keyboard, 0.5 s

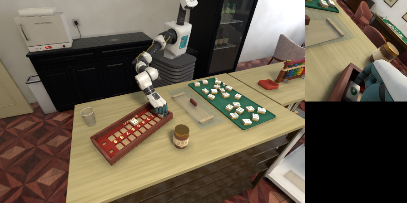R 35 580 662, 8 100 -5, 70 -9 -71, 20, tips 15 23 124, 15 71 125, 7 45 62, -10 42 56, -22 42 51. Base. Camera 611, -2 60 80, 100 3 0

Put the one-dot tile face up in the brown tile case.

> a1 r9 w1 z7 thumb -1 -19 3 index -2 19 3
